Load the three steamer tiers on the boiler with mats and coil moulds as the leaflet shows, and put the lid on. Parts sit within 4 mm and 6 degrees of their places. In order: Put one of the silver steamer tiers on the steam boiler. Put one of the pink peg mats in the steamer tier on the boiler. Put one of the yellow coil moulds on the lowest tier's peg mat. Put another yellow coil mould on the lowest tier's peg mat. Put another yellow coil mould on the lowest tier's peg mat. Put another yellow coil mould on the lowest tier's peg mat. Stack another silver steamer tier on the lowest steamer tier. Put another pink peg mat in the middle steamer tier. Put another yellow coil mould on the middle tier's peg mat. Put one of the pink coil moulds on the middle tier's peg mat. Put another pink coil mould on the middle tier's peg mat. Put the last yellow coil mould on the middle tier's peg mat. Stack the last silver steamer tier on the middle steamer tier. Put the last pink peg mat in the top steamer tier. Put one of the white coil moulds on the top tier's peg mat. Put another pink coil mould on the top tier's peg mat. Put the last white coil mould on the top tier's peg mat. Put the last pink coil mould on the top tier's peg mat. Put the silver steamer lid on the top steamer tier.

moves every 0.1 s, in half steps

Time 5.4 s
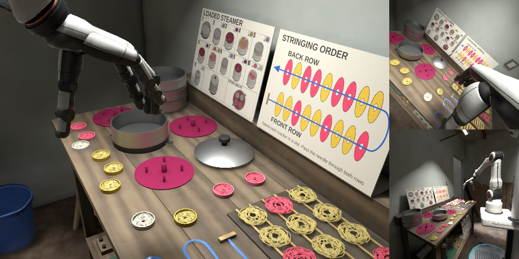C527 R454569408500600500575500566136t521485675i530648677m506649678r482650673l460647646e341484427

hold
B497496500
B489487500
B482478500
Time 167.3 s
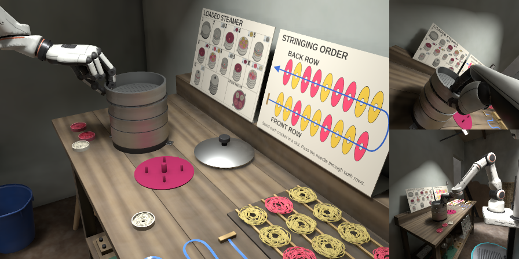C527 R423603533543590505590457506000t521556676i534576678m509579678r485561580l469560572e347491448

hold
hold
hold
hold
R498498498
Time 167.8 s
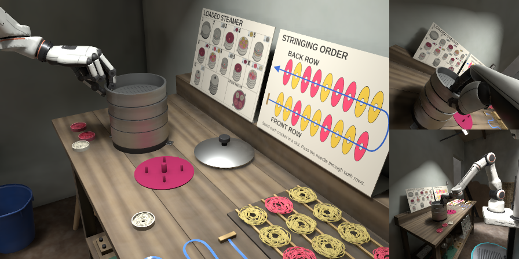C527 R423604534543590505590457506001t521556676i534576678m509579678r485561580l469560572e347491449

hold
R496498499
hold
hold
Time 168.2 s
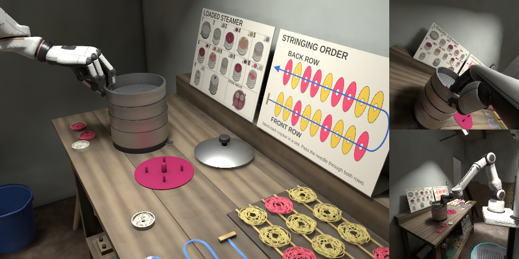C527 R422604534543590505590457506000t521556676i534577678m509579678r485561580l469560572e347491449

R501498496
hold
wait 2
R500498498500500500500t502511497i498494498m499493497
Rt500499500i500499500m500499500
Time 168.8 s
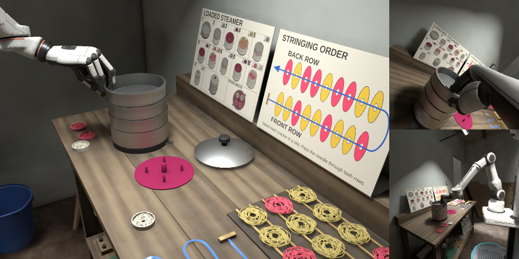C527 R422604534543590504590457506001t521556677i534577678m509579678r485561580l469560572e347491449

Ri500501500m500501500
R501500496t500499500i500501500m500502500
Rt500499499i500502499m500502499
Rt500498500i500503500m500502500
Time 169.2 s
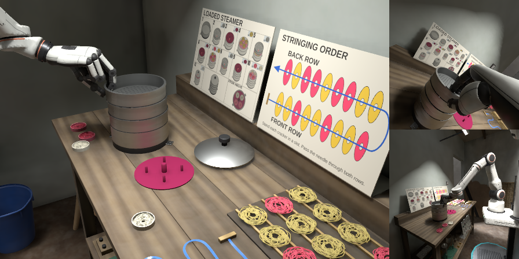C527 R422604534543590505590457506005t521553677i534579678m509581678r485561580l469560572e347491449

Rt501491500i500510500m500508500r500500504l501497503
Rt501489500r500499506l500498504
Rt500493500m500504500r501495507l501497508
Rt500498500m500501500r500498507l500499505
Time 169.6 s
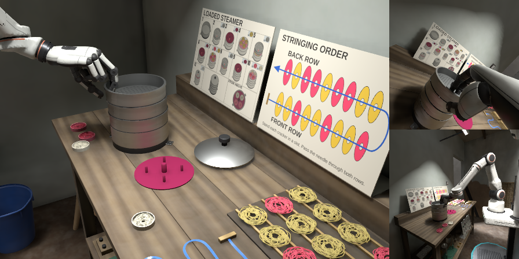C527 R422604534543590505590457506024t522543676i534588678m509589678r486558586l469557577e347491449

Rr500501505l501500503
Rt500501500r500501505l501500502
R500486498t500499500i499502500m500502500l501500502
R500468498l500500502
